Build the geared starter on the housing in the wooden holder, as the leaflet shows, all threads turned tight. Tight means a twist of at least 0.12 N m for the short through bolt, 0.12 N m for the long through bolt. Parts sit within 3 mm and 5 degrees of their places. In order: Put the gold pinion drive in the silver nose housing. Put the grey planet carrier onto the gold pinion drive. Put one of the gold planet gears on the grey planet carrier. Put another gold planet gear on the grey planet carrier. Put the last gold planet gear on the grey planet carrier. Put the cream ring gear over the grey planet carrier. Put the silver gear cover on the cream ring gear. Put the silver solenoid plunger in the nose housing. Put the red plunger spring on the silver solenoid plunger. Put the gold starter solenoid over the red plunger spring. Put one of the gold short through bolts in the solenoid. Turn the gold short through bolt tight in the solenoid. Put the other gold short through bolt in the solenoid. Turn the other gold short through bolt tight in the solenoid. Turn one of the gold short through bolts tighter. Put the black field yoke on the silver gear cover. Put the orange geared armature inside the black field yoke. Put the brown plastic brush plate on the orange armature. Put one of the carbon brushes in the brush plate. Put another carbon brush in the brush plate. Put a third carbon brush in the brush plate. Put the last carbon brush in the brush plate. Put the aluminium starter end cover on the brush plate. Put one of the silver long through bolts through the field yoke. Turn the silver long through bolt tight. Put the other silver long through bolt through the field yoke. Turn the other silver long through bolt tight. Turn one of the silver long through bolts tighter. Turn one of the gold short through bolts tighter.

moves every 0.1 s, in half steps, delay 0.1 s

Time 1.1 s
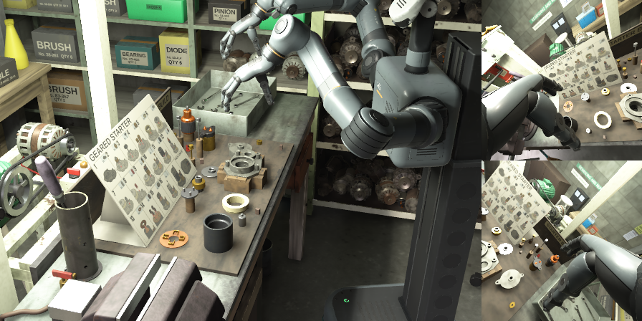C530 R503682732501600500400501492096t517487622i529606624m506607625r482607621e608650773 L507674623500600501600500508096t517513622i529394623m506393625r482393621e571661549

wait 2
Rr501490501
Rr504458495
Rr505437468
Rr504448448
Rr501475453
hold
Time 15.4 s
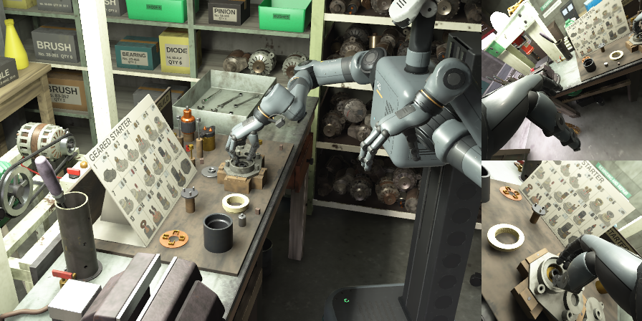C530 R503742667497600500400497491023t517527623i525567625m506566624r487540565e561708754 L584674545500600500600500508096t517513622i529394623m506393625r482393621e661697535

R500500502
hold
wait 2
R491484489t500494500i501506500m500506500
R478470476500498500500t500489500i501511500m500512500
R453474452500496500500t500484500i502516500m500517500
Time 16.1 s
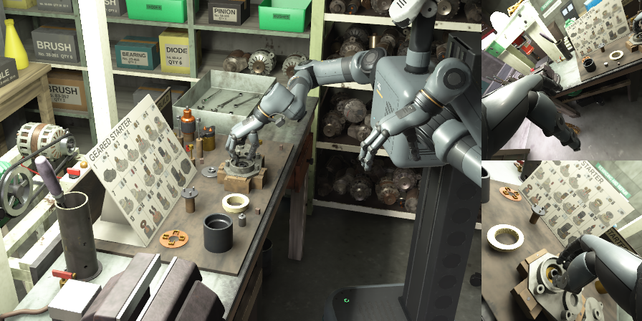C530 R502741667497600500400497491025t517526623i525568625m506567624r487541566e561708754 L584674546500600500600500508096t517513622i529394623m506393625r482393621e661697535

R431488430500494500500t500486500i501514500m500514500
R420492415500492500500
R417492411500492500500e447482409
R417492411500492500500i500501500
R418492413498492500500
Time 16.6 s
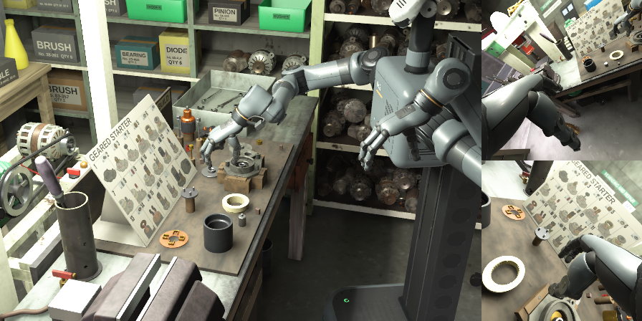C530 R485737648498600501401499485060t517509623i527585625m506585624r487541566e547705734 L584674545500600500600500508096t517513622i529394623m506393625r482393621e661697535

R420492415498492500500
R424496423498494502500
R446510443498496502500
R471522469500496502500
R487518489
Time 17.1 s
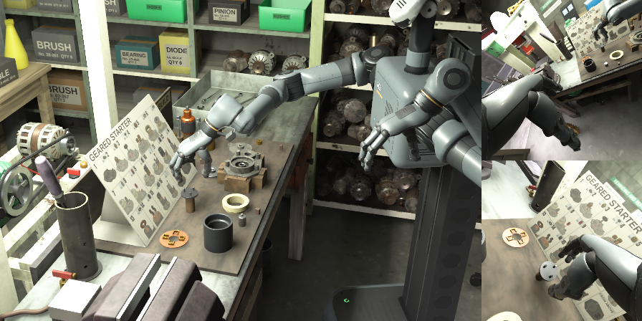C530 R465737628499600500402500479061t517508623i527585625m506585624r487541566e540700709 L584674545500600500600500508096t517513622i529394623m506393625r482393621e661697535

R494506499498500502500
hold
hold
hold
R500516502
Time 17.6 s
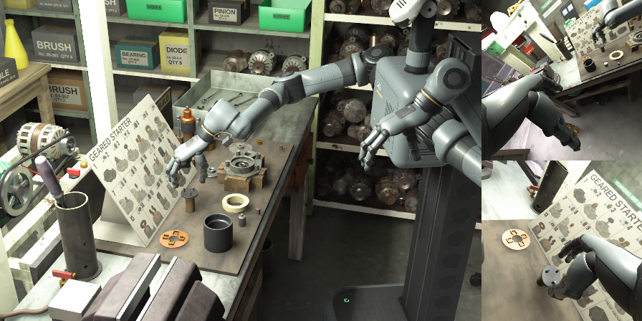C530 R463739626499600500402499478061t517508623i527585625m506585624r487541566e541700706 L584674545500600500600500508096t517513622i529394623m506393625r482393621e661697535

R500530502
R500534502
R500528500
R500526500
R500522500
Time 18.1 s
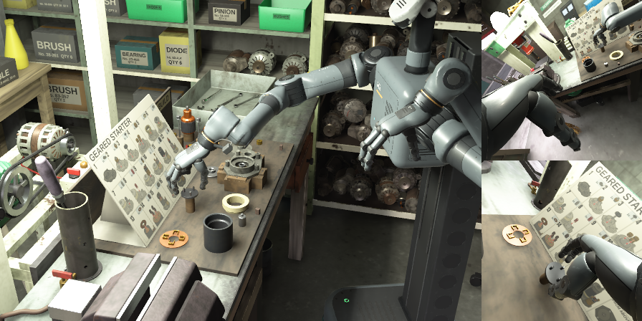C530 R464746626499600500402499478061t517508623i527585625m506585624r487541566e542704706 L584674545500600501600500508096t517513622i529394623m506393625r482393621e661697535

R500514500
Re500496504
hold
hold
hold
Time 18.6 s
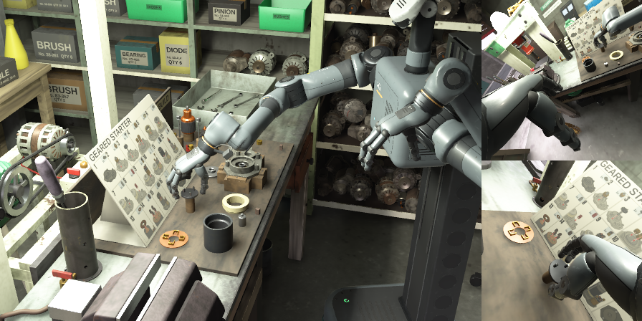C530 R464748626498600500402498478061t517508623i527585625m506585624r487541566e542704706 L584674545500600500600500508096t517513622i529394623m506393625r482393621e661697535

Rt500505500i500497500m500497500
Rt500507500i500495500m500495500
hold
Rt500505500i500495500m500495500
Rt500504500i500495500m500495500
Ri500495500m500495500
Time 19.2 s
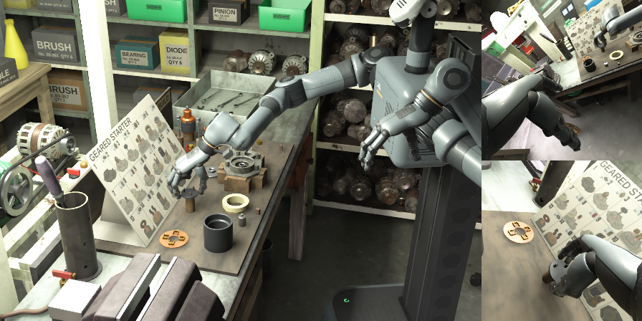C530 R464748626498600500402498478050t517514623i527580625m506580624r487541566e542704706 L584674545500600501600500508096t517513622i529394623m506393625r482393621e661697535

Rt500499500i500499500m500499500
Rt500507500i500497500m500498500r500500499
Rt501515498i500494499m500495498r500500497
Rt501521497i499491499m500492498
R500496500r500500497
R500476500t502520496i499489498m500490498r500500497
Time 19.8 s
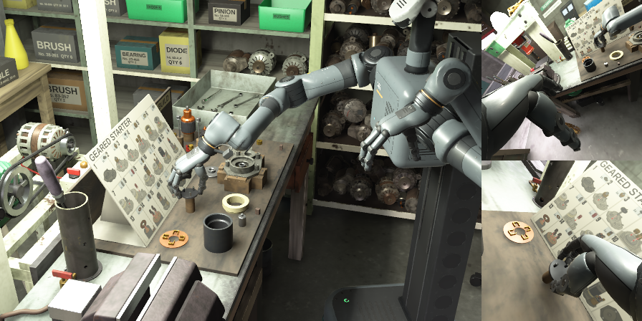C530 R464748626498600500402498478044t517517623i526578625m506577624r487541564e542704706 L584674545500600500600500508096t517513622i529394623m506393625r482393621e661697535

R500454500
R500438500r500500497
R502430504r500500497
R513430515
R531442531r500501497
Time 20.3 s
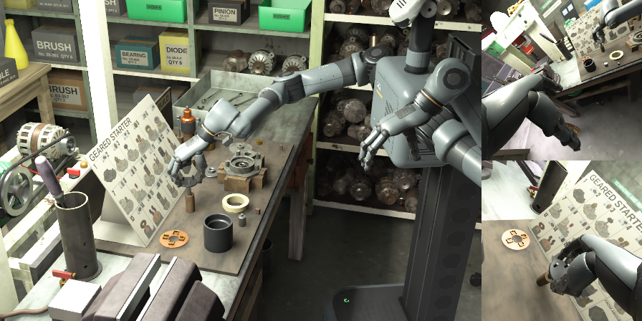C530 R464737627498600500402498478044t517517623i526577625m506576624r487541560e540699707 L584674545500600501600500508096t517513622i529394623m506393625r482393621e661697535

R554462557e505498578
R574482579e518512605
R585492590r500501499e528518610
R587494592e538516607
R587494588e546510604
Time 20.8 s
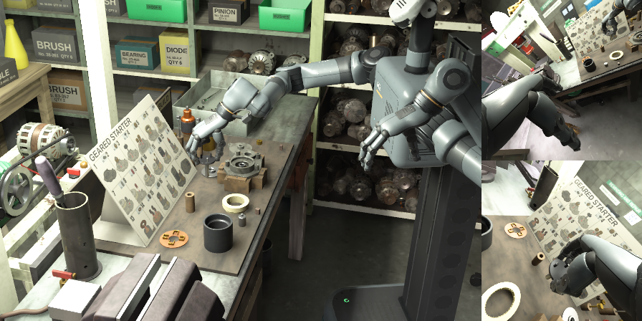C530 R481727645498600499402497478044t517517623i526577625m506577624r487542557e546701734 L584674546500600501600500508096t517513622i529394623m506393625r482393621e661697535

R584494586
R580498583
R571502574
R547516550
R520528522
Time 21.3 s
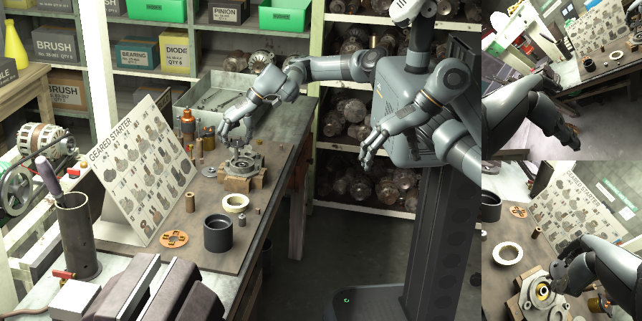C530 R501727666498600499402497478044t517517623i526577625m506576624r486542556e560702755 L584674546500600501600500508096t517513622i529394623m506393625r482393621e661697535

R506524503
hold
R500500500
hold
hold
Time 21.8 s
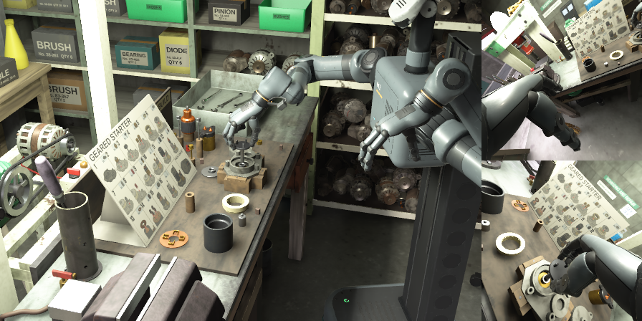C530 R503731667499600500402499478044t517517623i526577625m506576624r486542556e561703756 L584674545500600501600500508096t517513622i529394623m506393625r482393621e661697535

hold
hold
R500504500500498500500
R500510500500496502500
R500514502500496502500
R500516500
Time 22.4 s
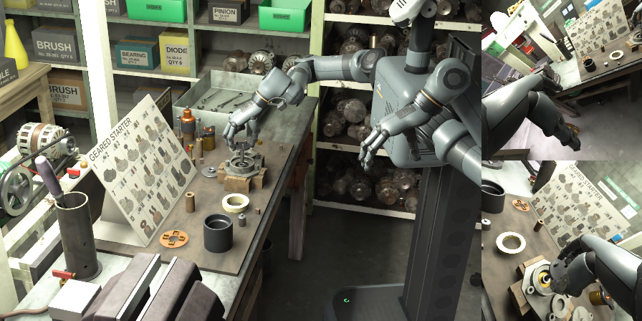C530 R503732667498600500403498477044t517517623i526577625m506577624r486542556e561704756 L584674545500600500600500508096t517513622i529394623m506393625r482393621e661697535

R500520500
R500526500
R500532500
R500534500
R502528500
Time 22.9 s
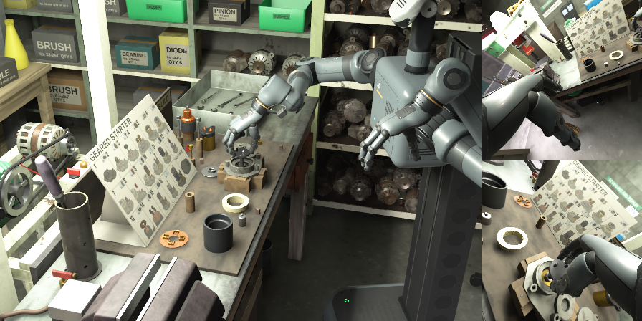C530 R503738667498600500403498476044t517517623i526577625m506576624r486542556e563706757 L584674545500600500600500508096t517513622i529394623m506393625r482393621e661697535

R502520500
hold
hold
hold
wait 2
R500500500t501510499i500495500m500495499
